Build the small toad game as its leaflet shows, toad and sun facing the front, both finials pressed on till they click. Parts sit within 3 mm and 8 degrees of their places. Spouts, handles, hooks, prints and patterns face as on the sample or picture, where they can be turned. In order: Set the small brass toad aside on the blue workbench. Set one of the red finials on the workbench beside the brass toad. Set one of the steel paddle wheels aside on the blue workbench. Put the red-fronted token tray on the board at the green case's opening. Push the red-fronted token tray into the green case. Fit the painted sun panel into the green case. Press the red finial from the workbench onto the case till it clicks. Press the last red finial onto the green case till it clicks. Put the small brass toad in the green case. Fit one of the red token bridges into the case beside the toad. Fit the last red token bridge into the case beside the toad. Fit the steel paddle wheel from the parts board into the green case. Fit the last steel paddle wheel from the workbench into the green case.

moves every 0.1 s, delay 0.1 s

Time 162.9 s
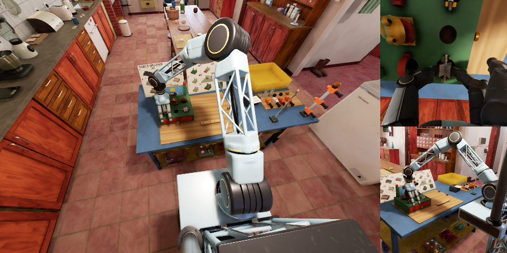C555 R457688418500600501519501402018t500479675i530606671m500520677r470605671e536550366

hold
R500500500
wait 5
Rt500502499m500497499
Rt500501500m500499500
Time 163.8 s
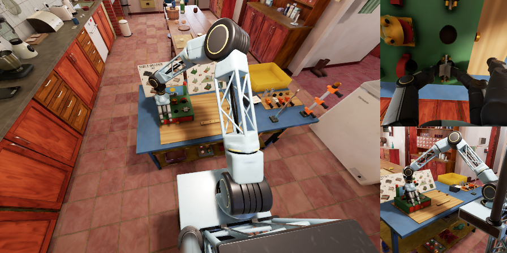C555 R457688418500600501519501402017t500479675i530606671m500520677r470605671e535551366

Rt500499500m500501500
hold
Rt500498500m500501500
Rt500498500
Rt500495500m500503500
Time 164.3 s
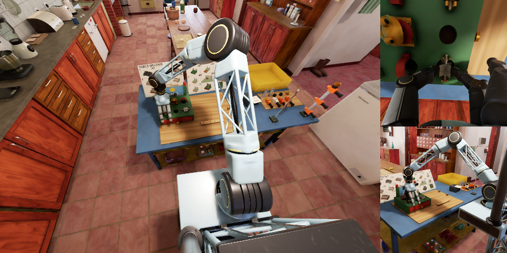C555 R457688418500600501519501402020t500478675i530606671m500522678r470605671e535551366

Rt500491500i500507496m500507500r500507495
Rt500489500i500513491r500513491
Rt500493500i500515490r500515490
Rt500497500i500512491r500512491
